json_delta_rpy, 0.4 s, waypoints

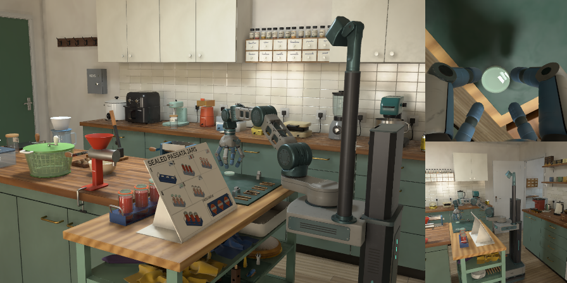R 663 -295 66, 0 0 -100, 98 19 0, 66, tips 0 -42 157, 43 0 158, 0 43 158, -43 0 158. Base. Camera -428 1701 578, 51 -85 -17, -86 -51 1

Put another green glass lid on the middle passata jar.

{"arm": {"position": {"x": -0.7, "y": -0.7, "z": -41.3}, "rotation": {"roll": -0.1, "pitch": -0.1, "yaw": 0.0}, "thumb": {"thumb_x": 0.0, "thumb_y": 0.3, "thumb_z": -0.1}, "index": {"index_x": 0.1, "index_y": 0.0, "index_z": 0.0}, "middle": {"middle_x": 0.0, "middle_y": 0.1, "middle_z": 0.0}, "ring": {"ring_x": -0.4, "ring_y": 0.0, "ring_z": -0.1}}, "base": {"forward": 0.1, "left": 0.0, "turn_left": 0.0}}
